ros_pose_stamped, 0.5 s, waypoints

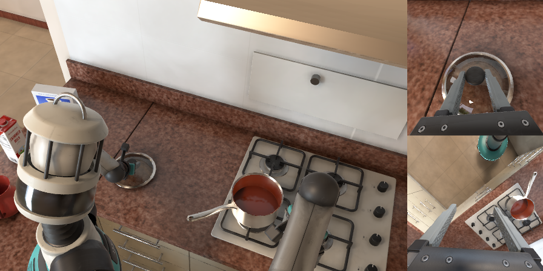R 444 -179 502, 0 0 -100, 0 100 0, 80. L 235 543 51, 35 62 -70, 86 -51 -2, 41. Camera 103 -467 1324, 26 61 -75, 92 -39 1
right_pose: {position: {x: 0.4441, y: -0.1792, z: 0.5021}, orientation: {x: 0.000, y: 1.000, z: 0.000, w: 0.000}}
right_gripper: {position: 0.0800}
left_pose: {position: {x: 0.2347, y: 0.5430, z: 0.0508}, orientation: {x: -0.801, y: -0.456, z: -0.332, w: 0.200}}
left_gripper: {position: 0.0407}

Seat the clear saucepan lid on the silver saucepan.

right_pose: {position: {x: 0.4441, y: -0.1792, z: 0.5022}, orientation: {x: 0.000, y: 1.000, z: 0.000, w: 0.000}}
left_pose: {position: {x: 0.2345, y: 0.5439, z: 0.0518}, orientation: {x: -0.801, y: -0.456, z: -0.332, w: 0.199}}
left_gripper: {position: 0.0009}
